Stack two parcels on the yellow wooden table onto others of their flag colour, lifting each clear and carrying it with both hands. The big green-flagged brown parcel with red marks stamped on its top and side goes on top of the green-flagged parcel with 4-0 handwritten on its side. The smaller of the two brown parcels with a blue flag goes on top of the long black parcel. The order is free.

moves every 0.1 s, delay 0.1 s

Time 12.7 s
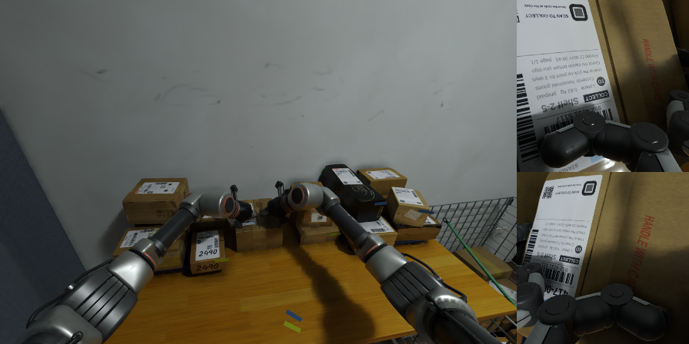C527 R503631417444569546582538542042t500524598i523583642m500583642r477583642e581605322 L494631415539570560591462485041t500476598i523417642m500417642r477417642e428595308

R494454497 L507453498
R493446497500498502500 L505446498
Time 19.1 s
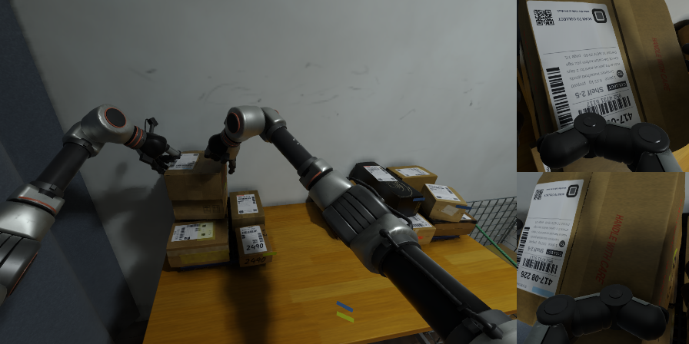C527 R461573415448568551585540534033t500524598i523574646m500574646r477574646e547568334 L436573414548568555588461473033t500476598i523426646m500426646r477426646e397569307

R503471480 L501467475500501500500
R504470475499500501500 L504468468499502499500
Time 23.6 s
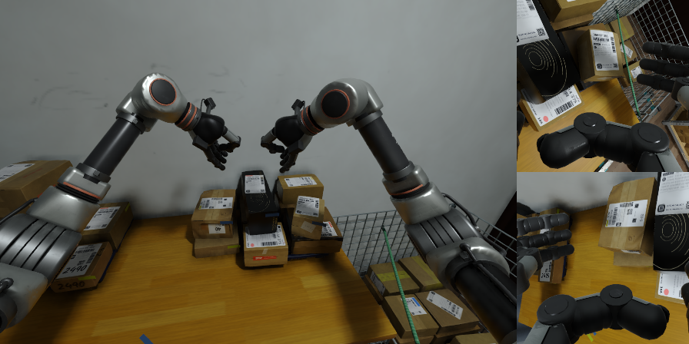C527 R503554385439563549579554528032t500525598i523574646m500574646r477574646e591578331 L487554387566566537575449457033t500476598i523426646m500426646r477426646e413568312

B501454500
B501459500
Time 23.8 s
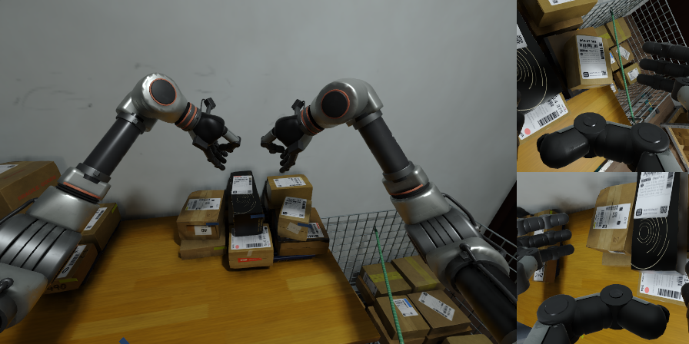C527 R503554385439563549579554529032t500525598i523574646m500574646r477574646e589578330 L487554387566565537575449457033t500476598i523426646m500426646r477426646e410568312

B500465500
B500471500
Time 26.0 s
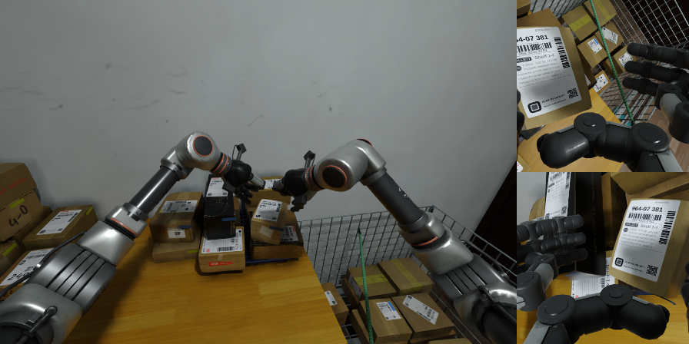C527 R512586385449562559583554513032t500525598i523574646m500574646r477574646e602597319 L504586388572566524565449444033t500476598i523426646m500426646r477426646e420584312

hold
R500501500 L500501500
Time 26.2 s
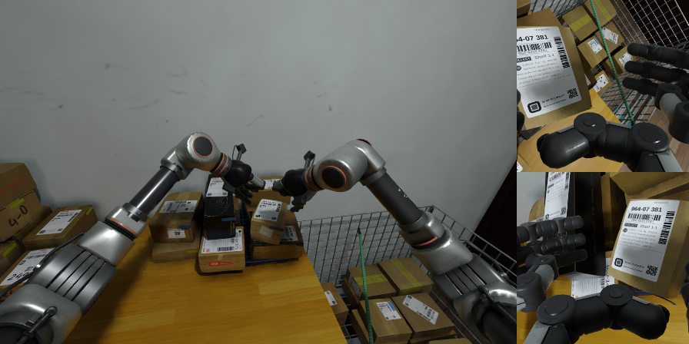C527 R512586385450563560583554513032t500525598i523574646m500574646r477574646e602597319 L504586388572565524565449444033t500476598i523426646m500426646r477426646e420584312

R500505502500499501500 L500506503
R499511505500498502500 L500513505
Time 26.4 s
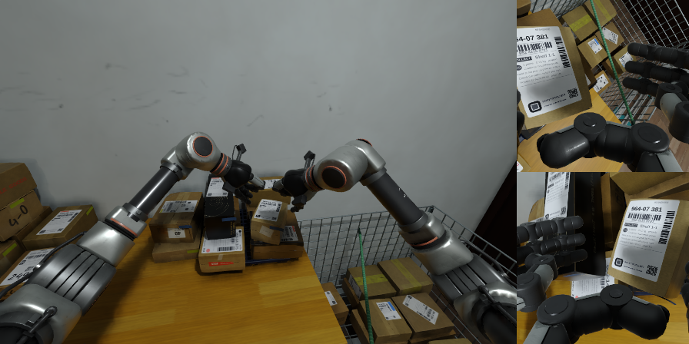C527 R512586385449562559583554514032t500525598i523574646m500574646r477574646e602598319 L504587388572565524566449444033t500476598i523426646m500426646r477426646e421585312

R500519506501497504500 L500520507
R500525506502497505500 L500526508
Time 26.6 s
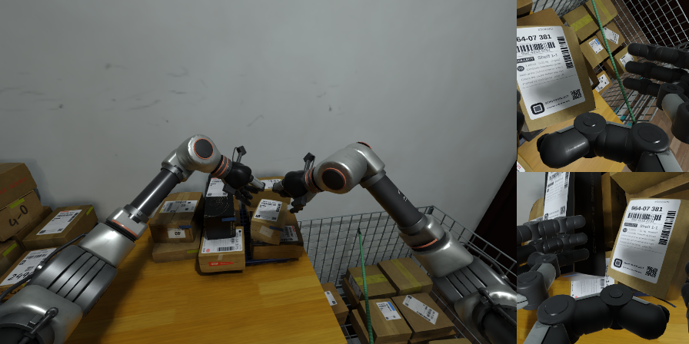C527 R512588386448562559582555514032t500525598i523574646m500574646r477574646e602599318 L504589389572566524566449444033t500476598i523426646m500426646r477426646e421585312

R502529506501498504500 L501531507
R502532506 L502532506
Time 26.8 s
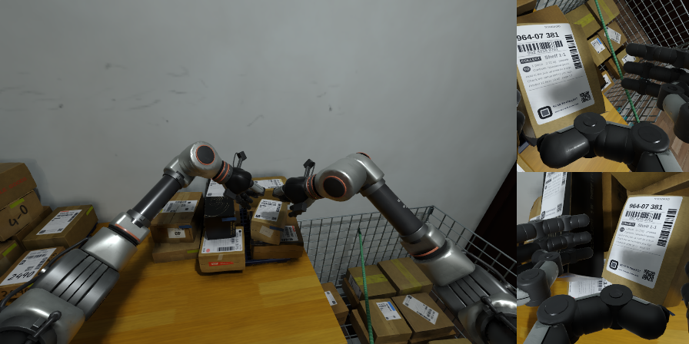C527 R512593387444559558580558517032t500525598i523574646m500574646r477574646e604603315 L504595391572566524565449444033t500476598i523426646m500426646r477426646e422587311

R502530505 L502529506
R502526504 L501525505
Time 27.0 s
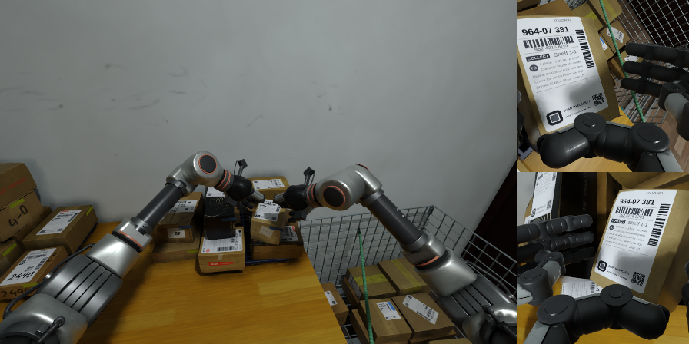C527 R512602389443558558578559518032t500525598i523574646m500574646r477574646e605608311 L505604392572566524565449444033t500476598i523426646m500426646r477426646e423591310

R502520504 L501520503e506511497
R500514503501499500500 L501514502500500499500
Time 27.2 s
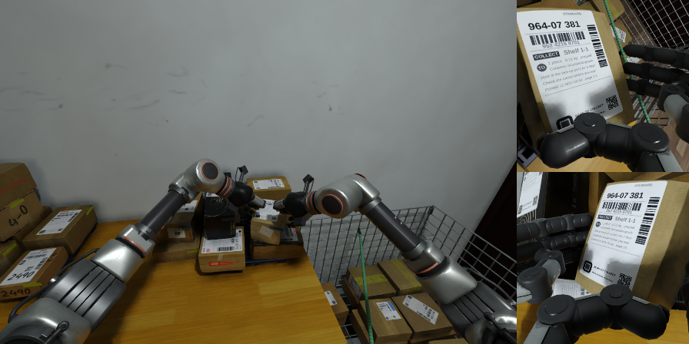C527 R513607390443558558578559518032t500525598i523574646m500574646r477574646e606609310 L505609393572566524565449444033t500476598i523426646m500426646r477426646e425593309

R495507502501499501500 L501505500499503496500
R491502502500499502500 L502499497498505492500
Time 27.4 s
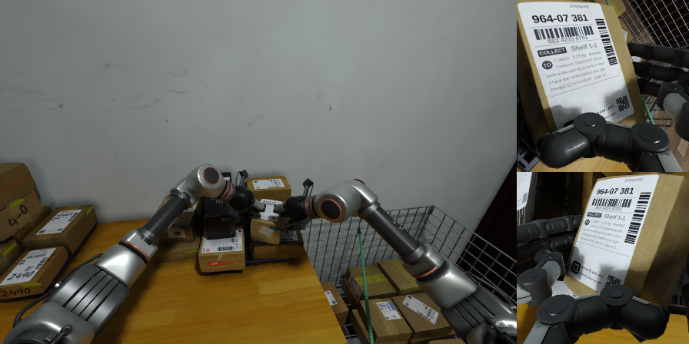C527 R513610391442558558578559519032t500525598i523574646m500574646r477574646e605610309 L505611394573564523564448444033t500476598i523426646m500426646r477426646e426594309

R490499503500498503500 L502497497497506491500
R491499502501498502500 L501497498498505493500
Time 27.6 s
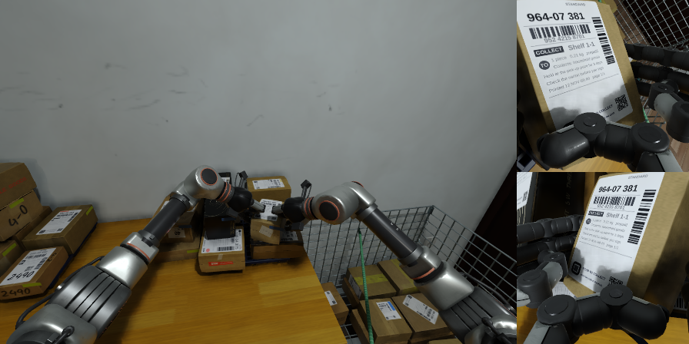C527 R510610391441557557577561520032t500525598i523574646m500574646r477574646e604611310 L506610393578560519558443442033t500476598i523426646m500426646r477426646e427595309

R494499501501499502500 L502498498499504495500
R494500501 L503499498499503496500
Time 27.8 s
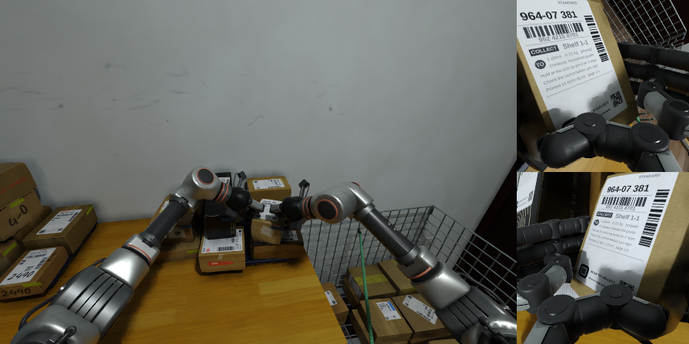C527 R510609392440556557576561521035t500525598i523577645m500577645r477577646e603611310 L506610393580557516555440441035t500476598i523423646m500424646r477424646e427595309

Ri500496502m500496502 L503500499499502497500i500504502m500504502
Ri500495502r500495502 Li500505502r500505502
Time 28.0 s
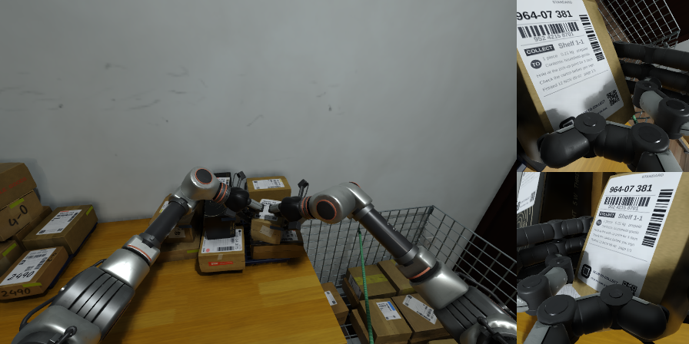C527 R509609392440556557576561520037t500525598i523579645m500579645r477579645e603611310 L505609393582556514552438441037t500476598i523421645m500421645r477421645e428595309

hold
hold
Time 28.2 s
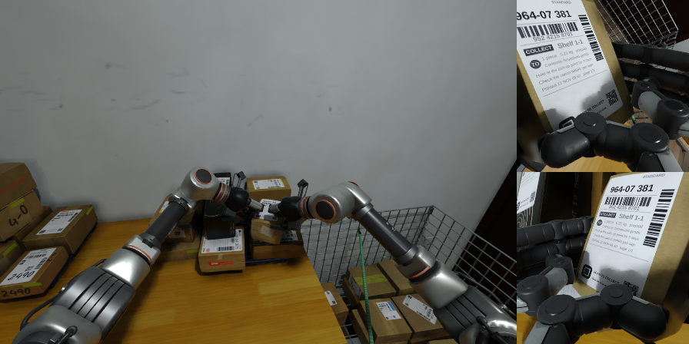C527 R509609392440556557576561520037t500525598i523579644m500579645r477579644e603611311 L506609393582555514552438441037t500476598i523421645m500421645r477421645e428595309

R497496501 L503496499
R496491501 L503491499
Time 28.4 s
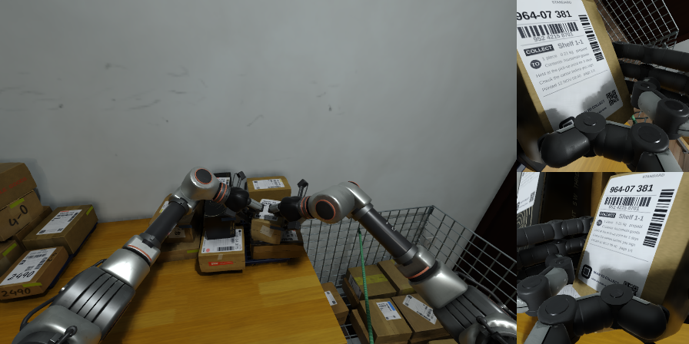C527 R509609392440556557576561520037t500525598i523579644m500579645r477579644e603611311 L505609392582556514552438441037t500476598i523421644m500421645r477421645e428595309

R496483501 L503482499
R497475500 L503475499
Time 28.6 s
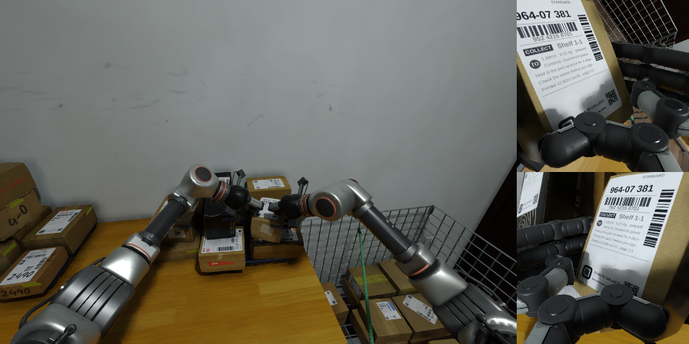C527 R509606392440556557576561520037t500525598i523579644m500579645r477579644e602609311 L505605392582555514552438441038t500476598i523421644m500421645r477421644e427593309

R497466499 L503467499
R495460500e491486513 L502460499
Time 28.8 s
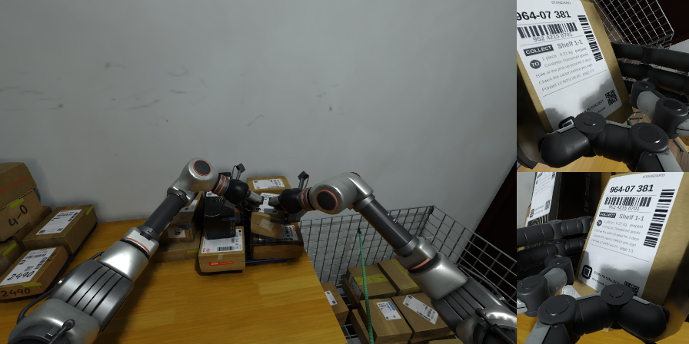C527 R509601392440556557576561520037t500525598i523579644m500579645r477579644e602608313 L505601393582555514552438441037t500476598i523421644m500421645r477421644e427592310

R493457502 L499457500t500500499
R491458503 L498458501
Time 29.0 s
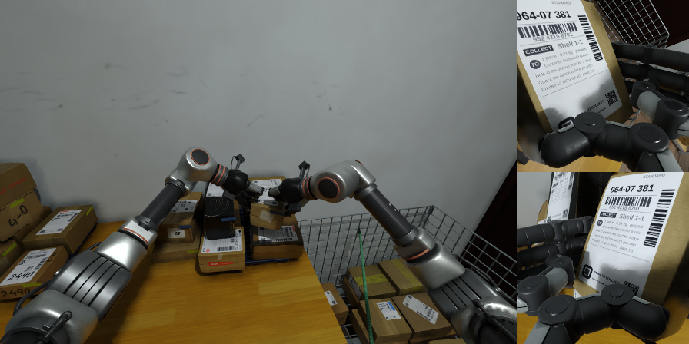C527 R508590392440556557576562520037t500525598i523579644m500579645r477579644e599603317 L505590393582555514552438441038t500476598i523421644m500421645r477421644e427585312

R492462503 L498462502
R492468502 L499468501
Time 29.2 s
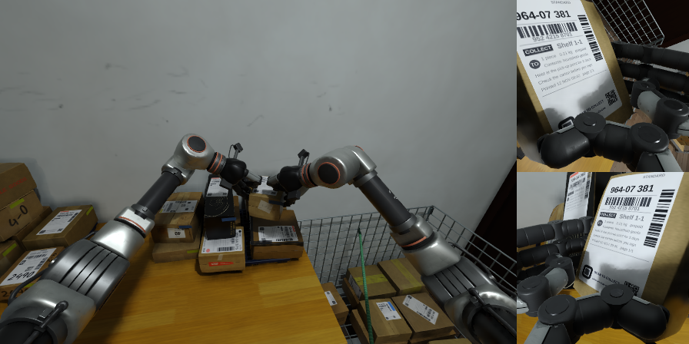C527 R507582393440556557576561520037t500525598i523579644m500579645r477579644e598598321 L504582394582555514552438441038t500476598i523421644m500421645r477421644e427580313

R493476501 L500476501
R494483501 L501482500
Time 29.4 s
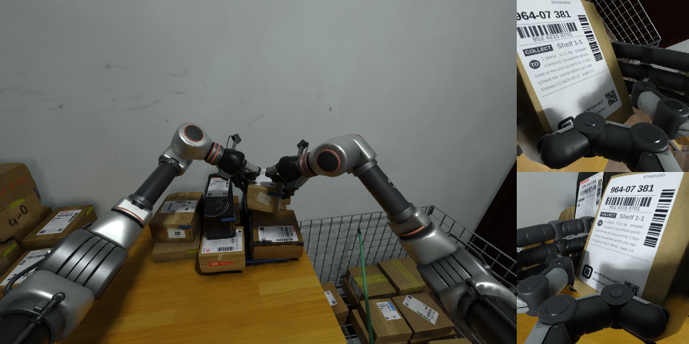C527 R506577393440556557576561520037t500525598i523579644m500579645r477579644e596595323 L503577394582555514552438441038t500476598i523421644m500421645r477421644e427576314

R496490501 L502490499
hold
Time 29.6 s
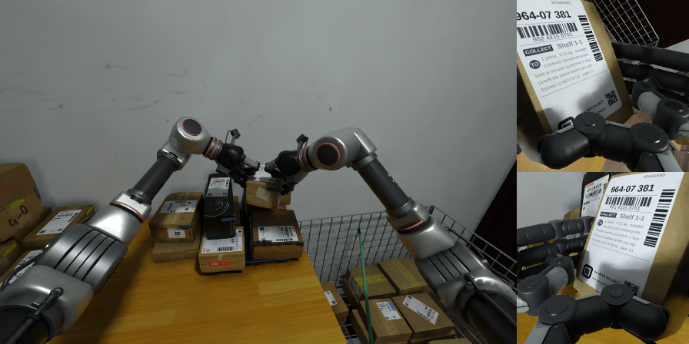C527 R506574393440556557576561520037t500525598i523579644m500579645r477579644e595593324 L502574394582555514552438441038t500476598i523421644m500421645r477421644e427574314

hold
hold
R491500503501496501500 L497499501500499499500
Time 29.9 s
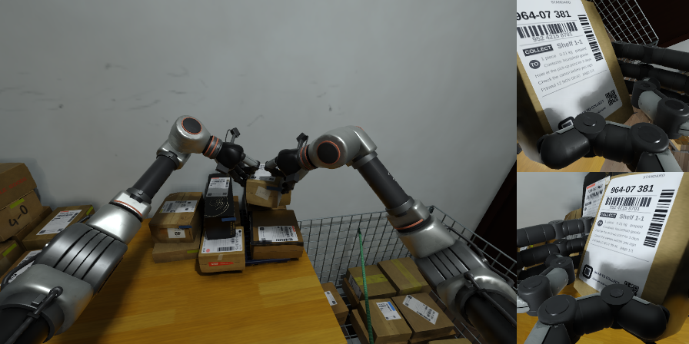C527 R506574393440556557576562520037t500525598i523579644m500579645r477579644e595593324 L502574394582555514552438441038t500476598i523421644m500421645r477421644e427574314

R484501507501494501500 L490500505500496499500
R476501511500492502500 L482501509500494498500
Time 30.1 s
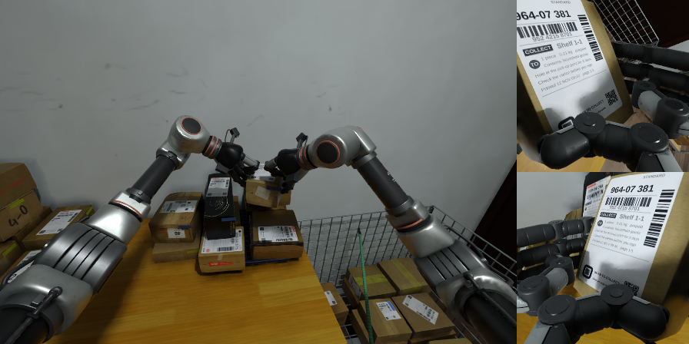C527 R505574394439556556576561522037t500525598i523579644m500579645r477579644e594593324 L501574395582555515553438442038t500476598i523421644m500421645r477421644e426575314

R470501514500490502500 L476502512500492498500
R465502517501487501500 L471502514500490499500
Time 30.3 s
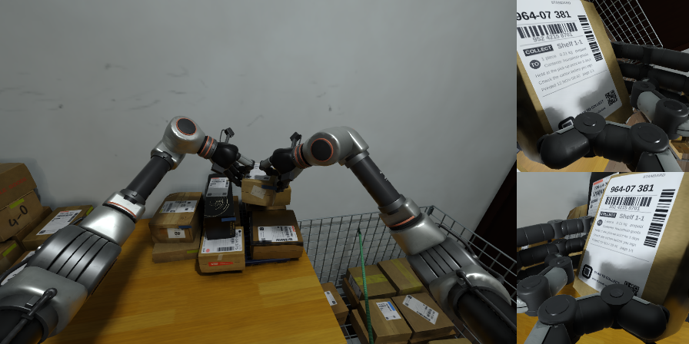C527 R499575397435556552574562526037t500525598i523579644m500579644r477579644e588592327 L495575398581555521556438445038t500476598i523421644m500421645r477421644e421576313

R462502519501486501500 L468502515500489499500
R460502519501486502500 L467501517500488499500e486506496
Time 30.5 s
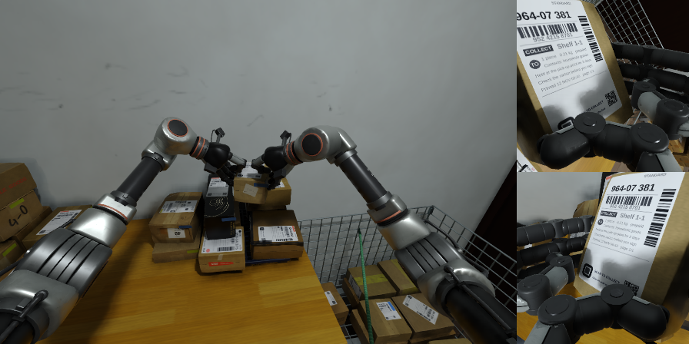C527 R492576401431556545572561533037t500525598i523579644m500579645r477579644e581590329 L488575401578555528561438450038t500476598i523421644m500421645r477421644e417577313

R460502519500486502500 L467502518500488499500e486505495
R461502520500487502500 L467502518500488499500e486502496
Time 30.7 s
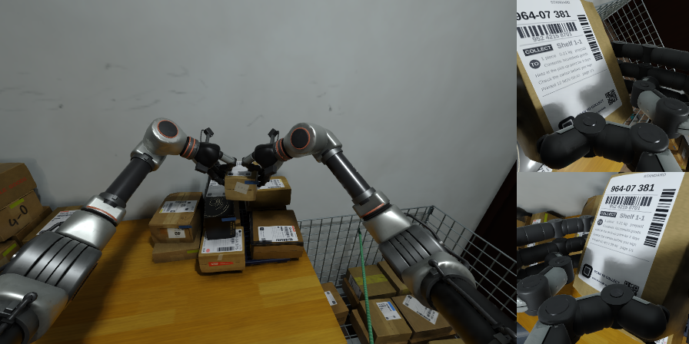C527 R486576404428556540569561538037t500525598i523579644m500579644r477579644e576588331 L482576404576555533565438455038t500476598i523421644m500421645r477421644e415577312

R462502519501487502500 L468502517500488499500
R467505515501490502500 L474505514501491498500
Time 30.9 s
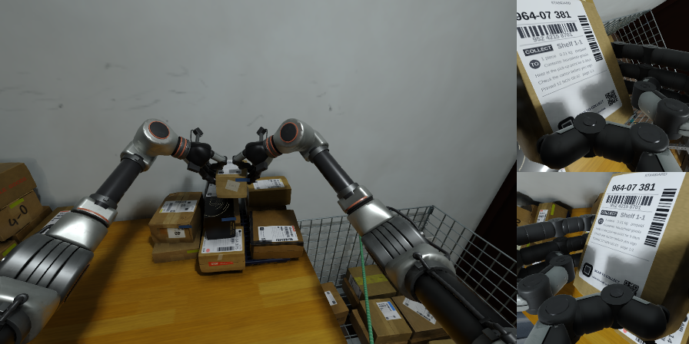C527 R476577410423556531564562546037t500525598i523579644m500579644r477579644e562582333 L472577409572556542569438463038t500476598i523421644m500421645r477421644e410578311

R475508510501493501500 L481508510501495498500
R484510505 L490511507501497499500
